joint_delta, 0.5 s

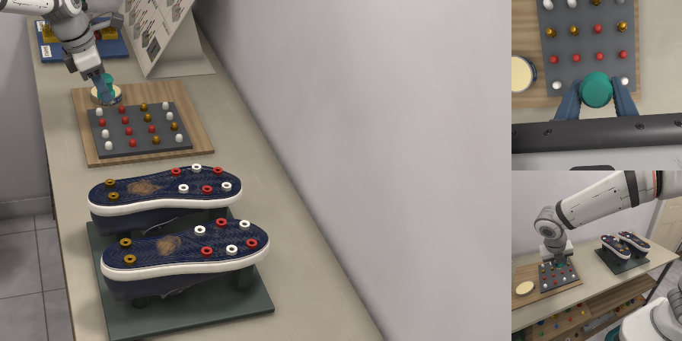R joints -53 13 102 -20 53 62, 429 384 915, 36 2 -93, 3 -100 -1, 36. Torso joints 294. Base. Camera 281 -868 1663, 30 74 -60, 95 -31 10

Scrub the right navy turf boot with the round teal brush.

R591356611526510393464
